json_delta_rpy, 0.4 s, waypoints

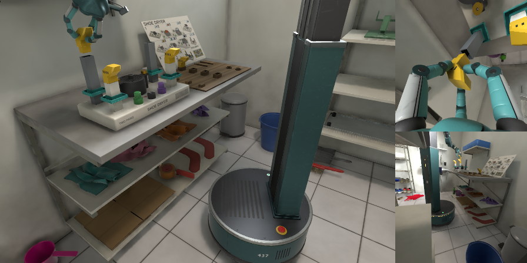R 650 172 1085, 52 -22 -83, 4 97 -23, 30, tips 0 -28 153, 12 7 148, -24 14 153. Base. Camera 208 946 1199, 10 -86 -50, -99 -10 -2

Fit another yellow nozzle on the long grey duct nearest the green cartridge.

{"arm": {"position": {"x": 1.0, "y": -0.7, "z": -17.7}, "rotation": {"roll": -0.9, "pitch": -0.7, "yaw": -1.3}, "grip": 0.10, "thumb": {"thumb_x": 0.0, "thumb_y": 12.7, "thumb_z": -4.3}, "index": {"index_x": -1.0, "index_y": -2.0, "index_z": -1.0}, "middle": {"middle_x": 13.0, "middle_y": -11.0, "middle_z": -6.0}}}
